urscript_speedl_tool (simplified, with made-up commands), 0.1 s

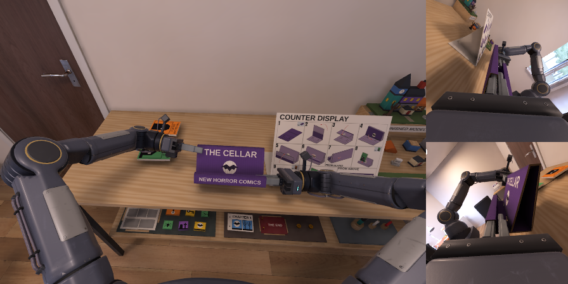R 154 547 383, -100 -1 5, 4 52 85, 6. L -48 505 477, 98 11 -17, -4 -69 -72, 2. Base. Camera 1481, 0 70 72, 100 0 0

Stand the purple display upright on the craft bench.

right: speedl(in_tool([-0.012, -0.004, -0.012, -0.01, 0.03, -0.10]), a=5)
right: rq_move(236)
left: speedl(in_tool([0.000, 0.000, 0.000, 0.00, 0.00, 0.00]), a=5)
left: rq_move(254)
set_base([0.000, 0.000, 0.00])
